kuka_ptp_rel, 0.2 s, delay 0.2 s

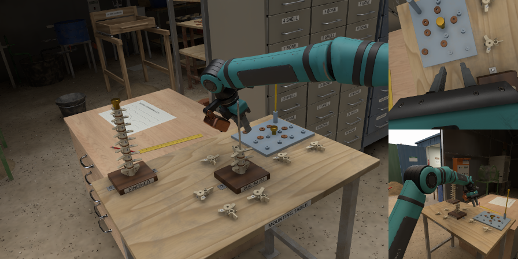R joints 3 31 72 -24 85 -70, 923 -130 98, -14 -40 -91, -94 33 0, 34. Camera 339 740 605, 62 -66 -43, -76 -65 -10

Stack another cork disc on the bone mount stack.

PTP_REL {A1 1.40, A2 0.51, A3 1.09, A4 -0.79, A5 -1.59, A6 -0.06}
